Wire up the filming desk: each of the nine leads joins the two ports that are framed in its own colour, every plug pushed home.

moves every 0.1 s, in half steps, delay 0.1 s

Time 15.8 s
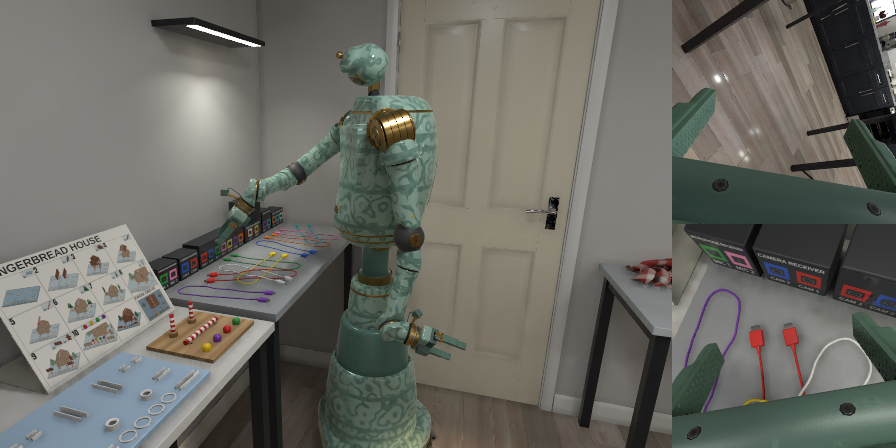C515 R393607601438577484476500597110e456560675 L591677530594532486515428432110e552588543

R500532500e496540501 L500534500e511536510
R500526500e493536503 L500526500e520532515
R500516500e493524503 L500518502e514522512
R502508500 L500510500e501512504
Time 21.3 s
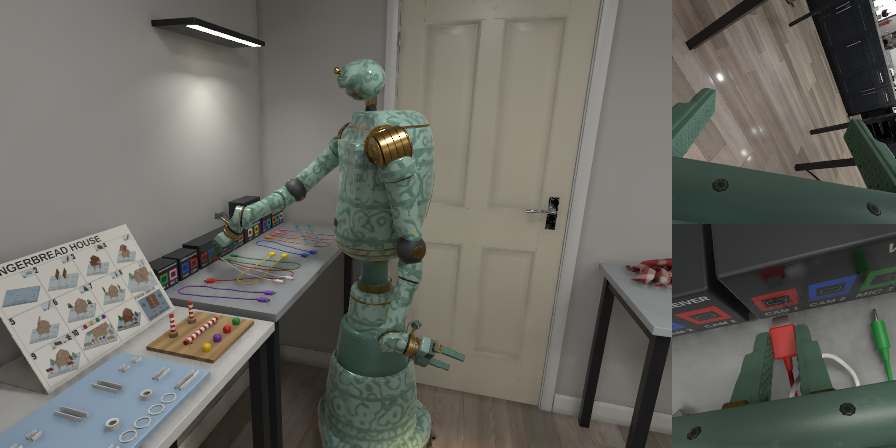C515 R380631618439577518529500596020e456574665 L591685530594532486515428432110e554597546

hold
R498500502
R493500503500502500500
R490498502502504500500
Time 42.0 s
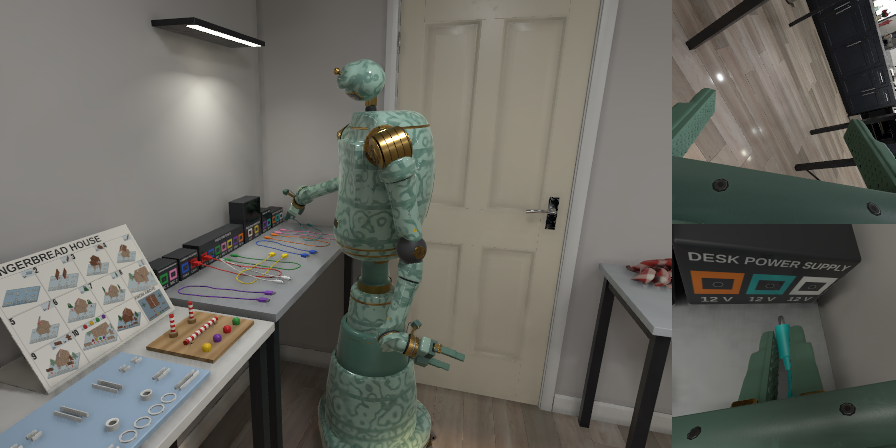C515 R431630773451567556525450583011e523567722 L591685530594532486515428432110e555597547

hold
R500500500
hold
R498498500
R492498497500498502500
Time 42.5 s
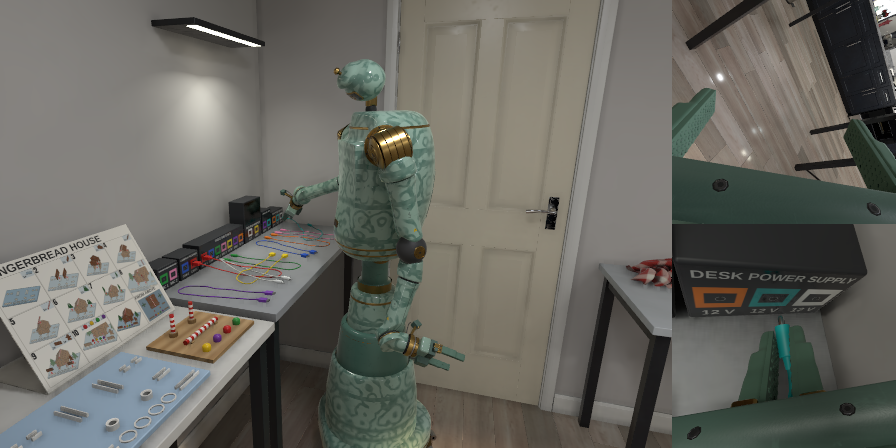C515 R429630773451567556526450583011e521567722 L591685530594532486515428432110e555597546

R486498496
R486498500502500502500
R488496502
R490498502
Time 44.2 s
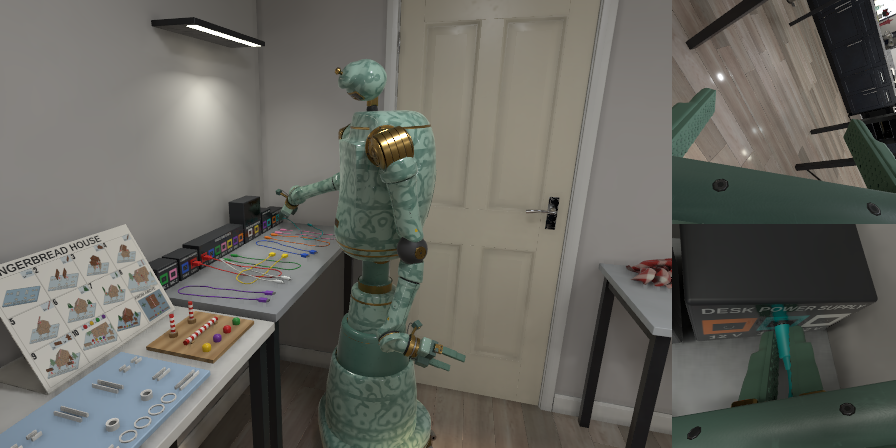C515 R423630774451567556526450583011e514567722 L591685530593533486515428432110e555597546

R483498506
R493498503
R502498498e515506494
R502498498
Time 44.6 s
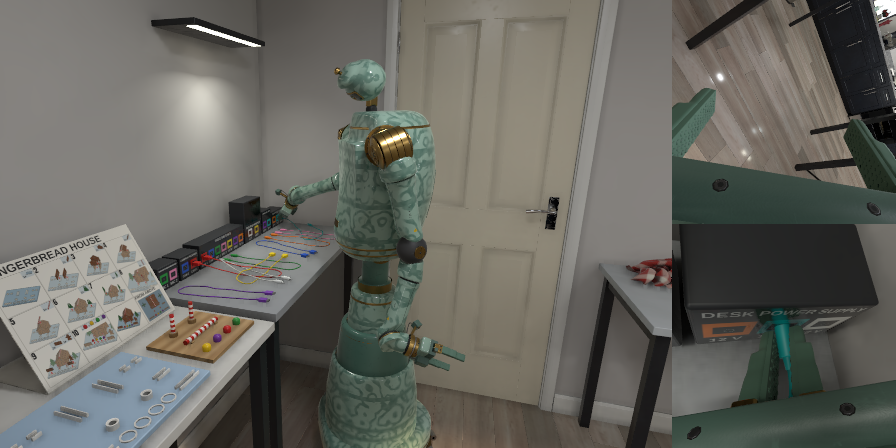C515 R423630774450566556526450582011e514567723 L591685530594532486515428432110e555597546

hold
hold
hold
R501498496500498500521
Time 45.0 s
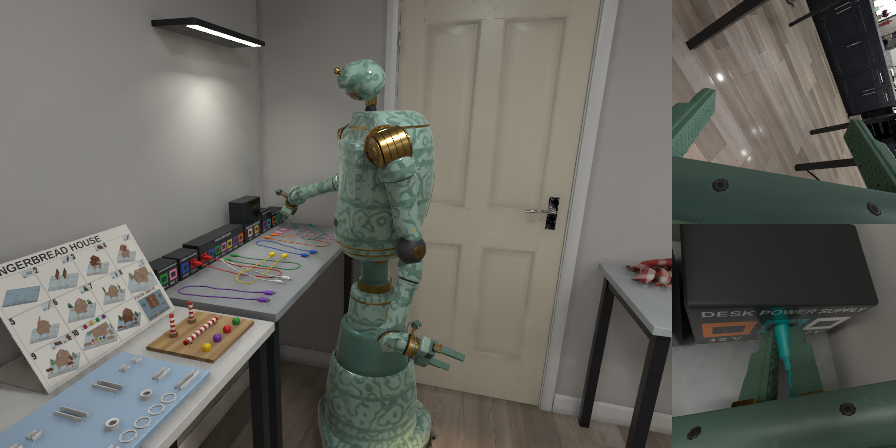C515 R423630774450566556526450582011e515568722 L591685530594532486515428432110e555597546

hold
hold
hold
hold
hold
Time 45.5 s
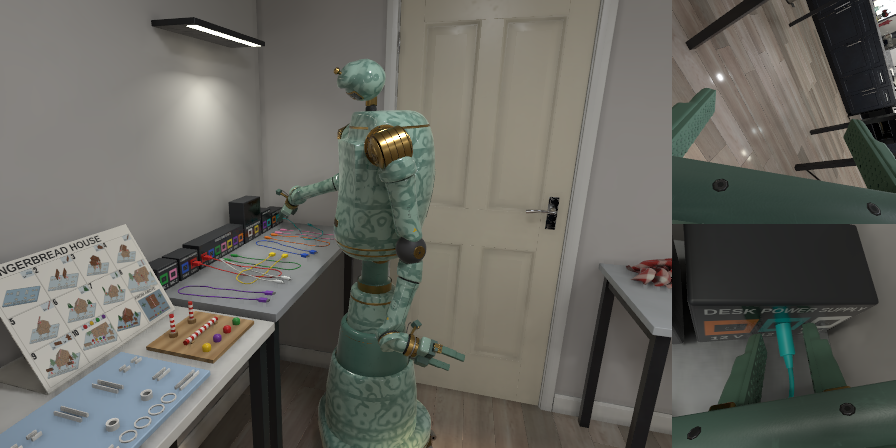C515 R423630774449566556525450583032e515568722 L591685530594532486515428432110e555597546

R515478484498502500500
R531456468496504501500
R556440466491512503500e571490497
R577436471485524506500
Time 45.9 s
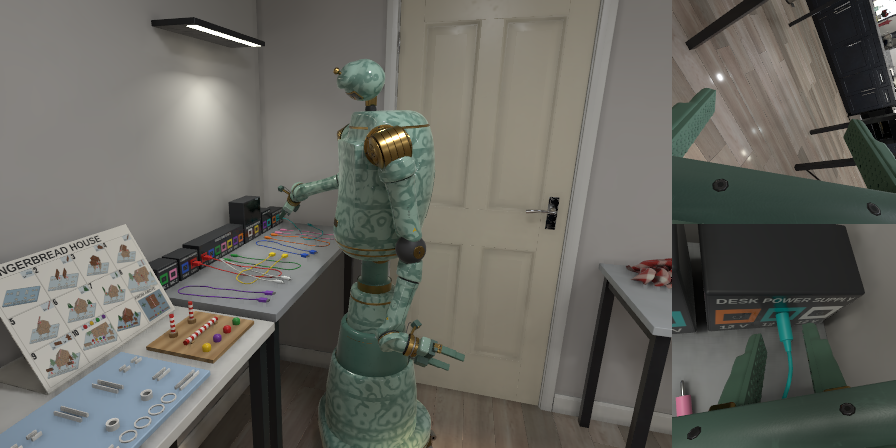C515 R428624769450567555528452583032e521566723 L591685530594532486515428432110e555597546

R592456482478534511500
R597482490474542514500
R598498495471544516500e568520454
R598506497473546520500e565524447
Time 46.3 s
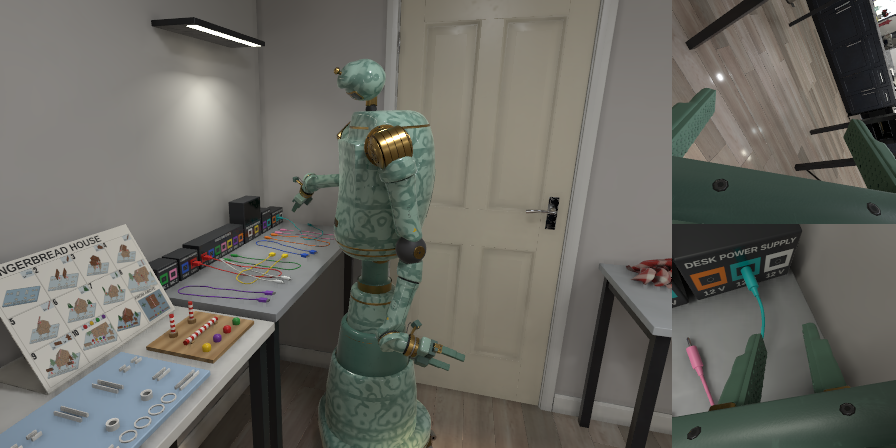C515 R447616766458573555553470580032e538566718 L591685530594532486515428432110e555597546

R590514495474546522500e557524444
R580522496476542523500e545526442
R549534499483532518500
R516542500490522511500
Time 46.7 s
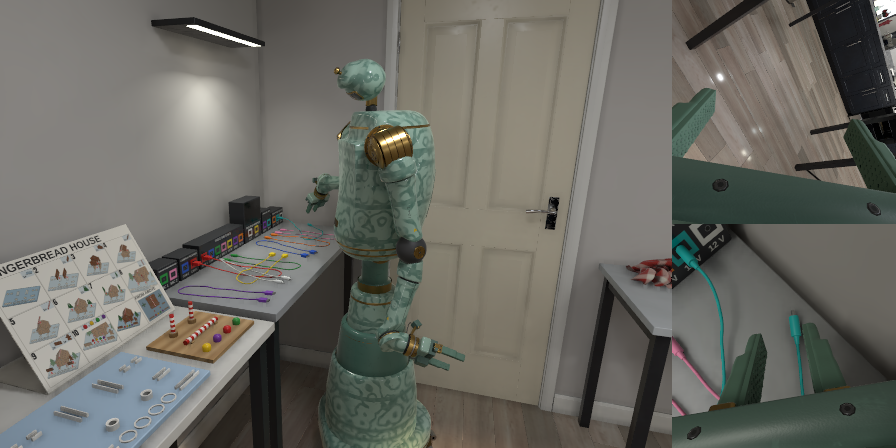C515 R466620765463577553578495562032e551571706 L591685530594532486515428432110e555597546

R502530500495512505500
R500510500
hold
hold
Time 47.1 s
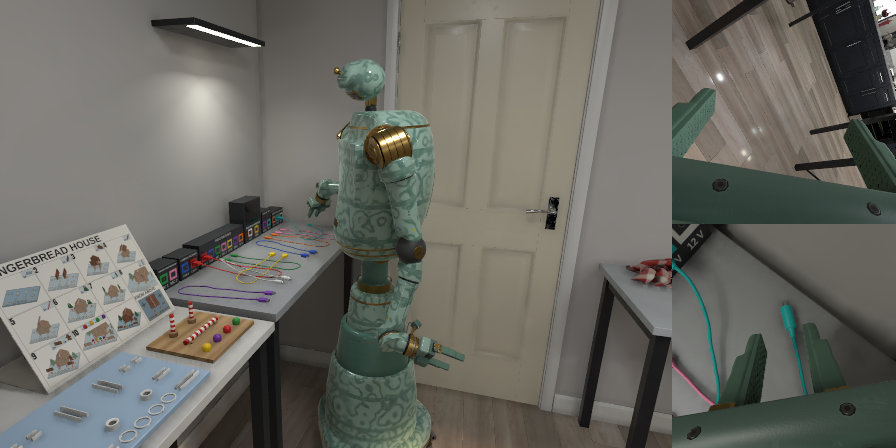C515 R467625765464577553583500556032e550575702 L591685530594532486515428432110e555597546

hold
R492516515500496500490
R483534530500494500500
R480542535500492500500
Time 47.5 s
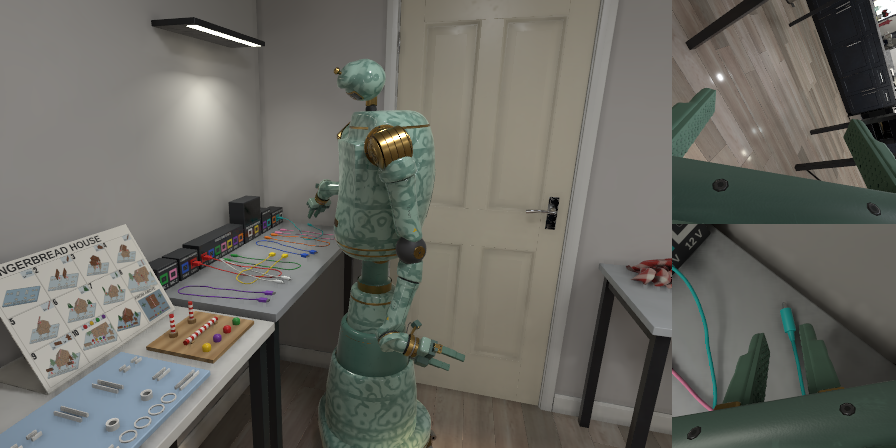C515 R465628767463577552582500557022e550575703 L591685530594532486515428432110e555597546

R483540532502494500500
R489536519502496500500
R495530507e484512498
R500522502
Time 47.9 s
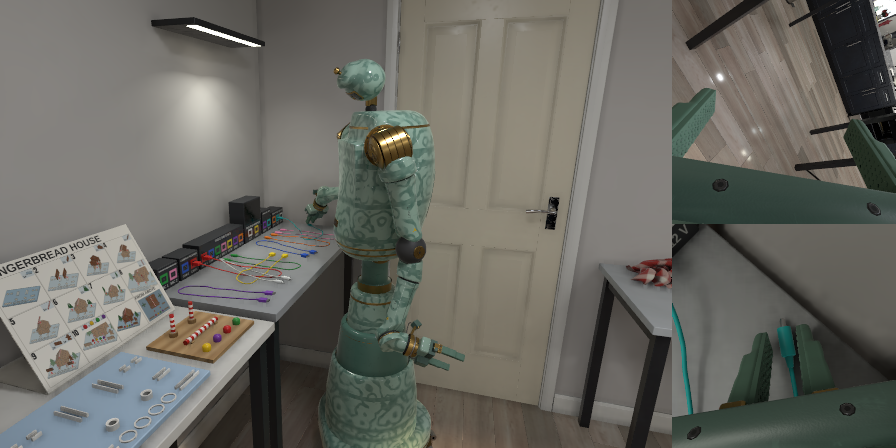C515 R462637773461576552580499561022e543575707 L591685530594532486515428432110e555597546

R500514500
R500506500
hold
hold
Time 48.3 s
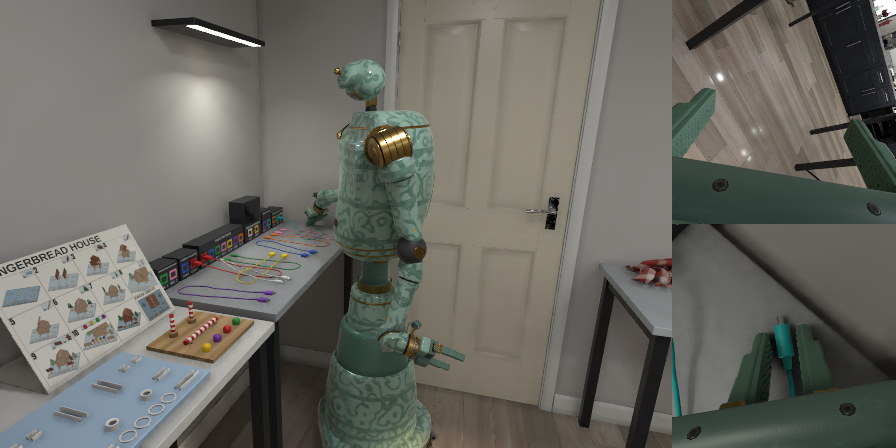C515 R462639773461576552580500560022e542577707 L591685530594532486515428432110e555597546

R500502500
hold
R500504500
hold
hold
R500504500498500500478
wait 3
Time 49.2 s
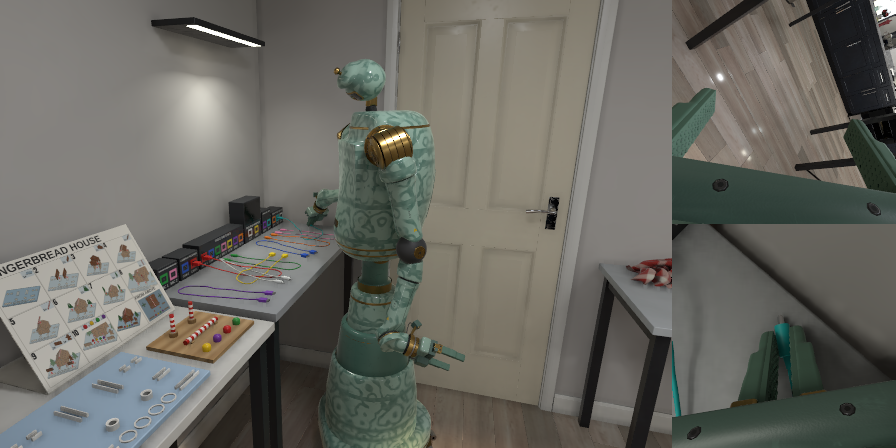C515 R462639773461576551580500560011e542576707 L591685530594532486515428432110e555597546

hold
R498504498500500500500
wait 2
R496470497
R492434497500496500500e520476513
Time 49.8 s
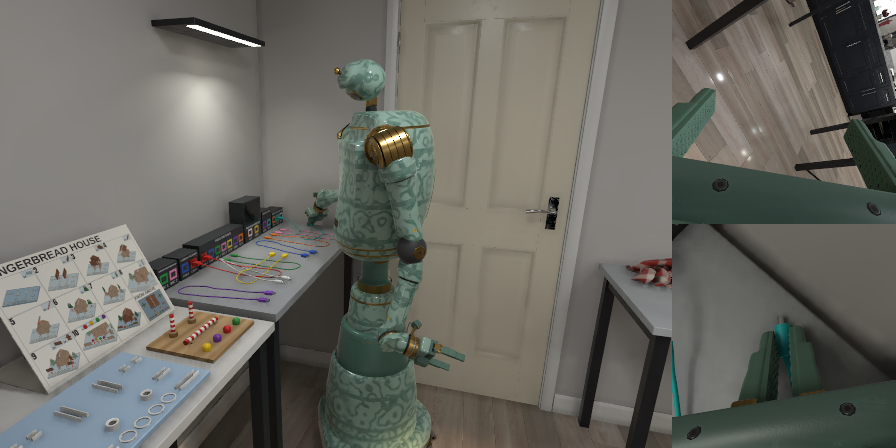C515 R462639773461576552580500560011e543576707 L591685530594532486515428432110e555597546

R489402494500488500500e528456527
R482394485500480500500e529444535
R449426460500468500500e507456535
R417468433498460500500e481476532
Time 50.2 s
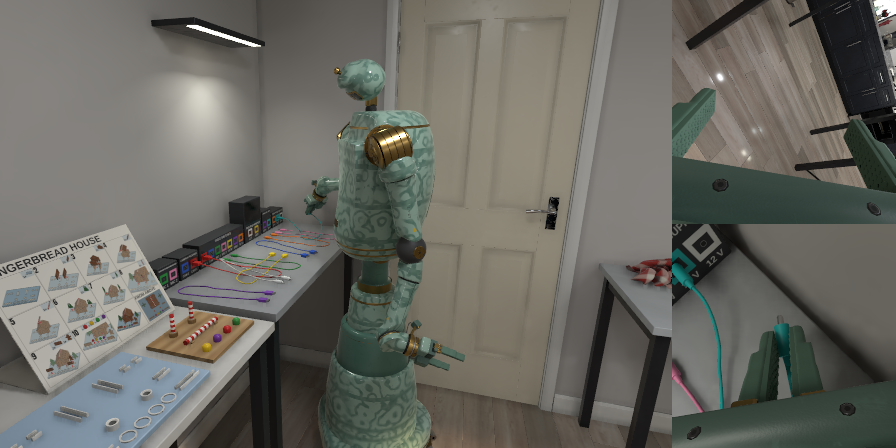C515 R460621771457576548574499567011e547568712 L591685530594532486515428432110e555597546

R406494415498456500500e468490527
R411508410498456500500
R415532418498458502500
R422554440498462502500
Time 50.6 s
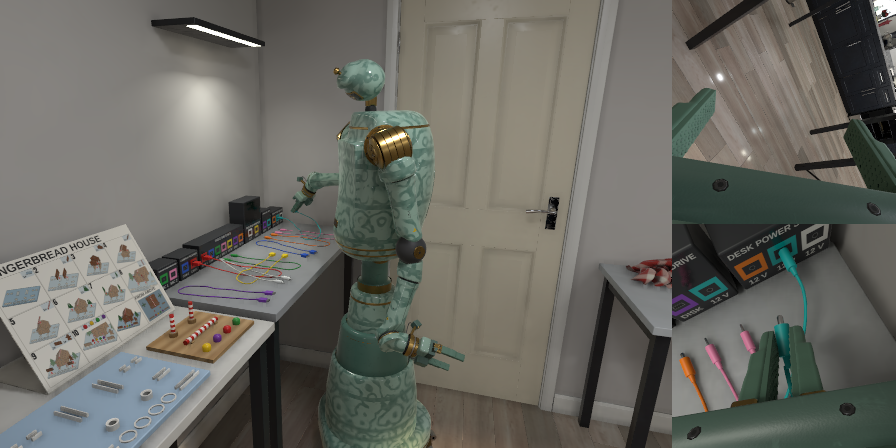C515 R441618754445577532550499587011e541565718 L591685530594532486515428432110e555597546

R433558474500472500500e437508517
R443548501500484500500e438508511
R455528513
R468510513500498500500
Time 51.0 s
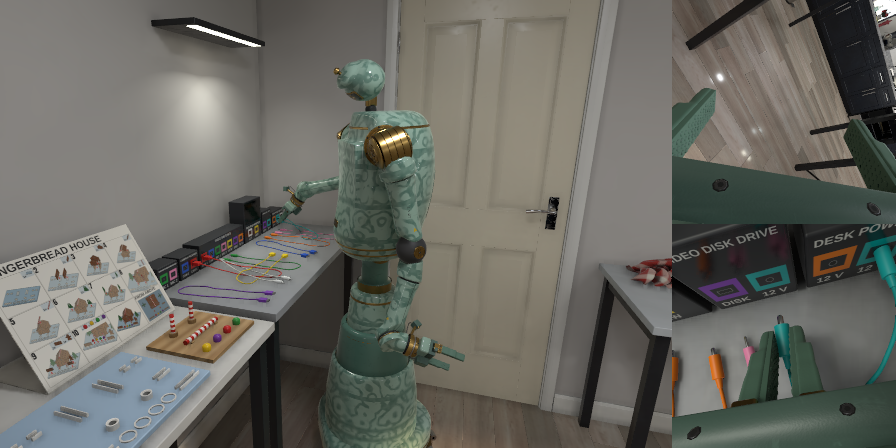C515 R426629747439577520531500595011e528566721 L591685530594532486515428432110e555597546

R483502506
hold
hold
R494498501502500502500
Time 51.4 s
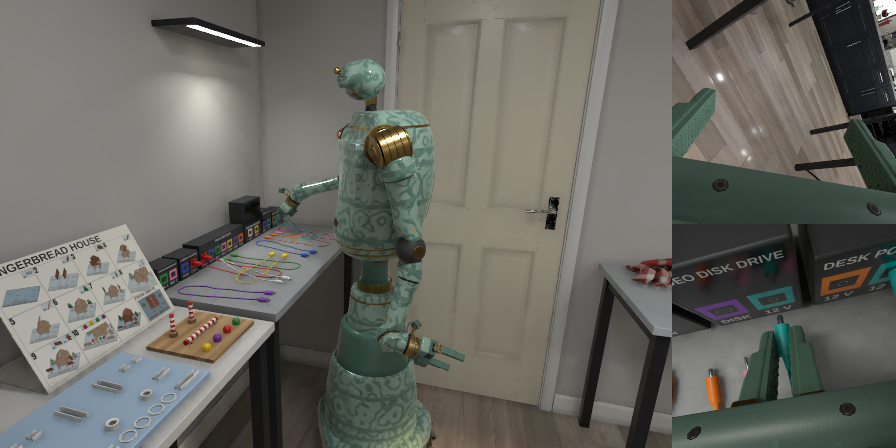C515 R421630748439577519530500595011e523566723 L591685530594532486515428432110e554597546

R486498500
R486498500500500502500
R490498500
R491498503
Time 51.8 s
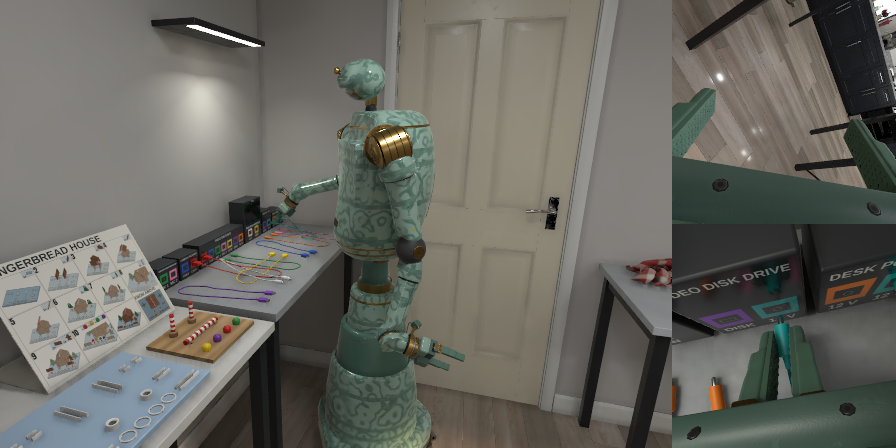C515 R419630749438576519530500596011e521567722 L591685530594532486515428432110e554597546

R490498502
R488498502
R489500504
R491498503
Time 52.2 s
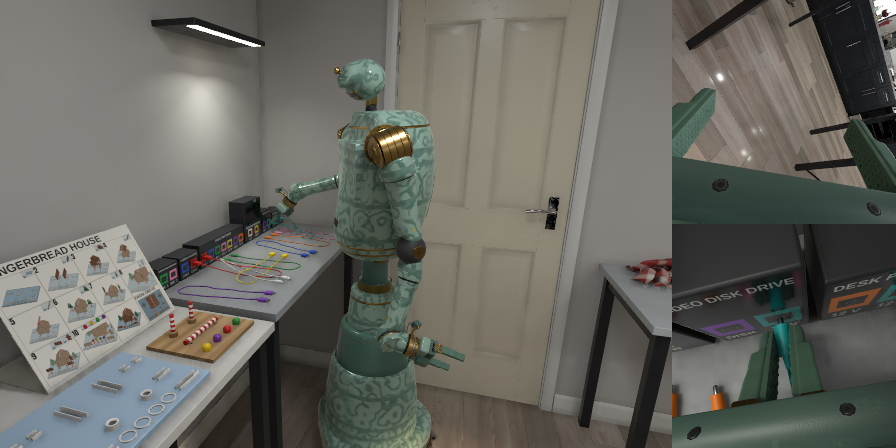C515 R417630749438576519530500596011e519566723 L591685530594532486515428432110e554597546

hold
hold
R487498506
R479498507
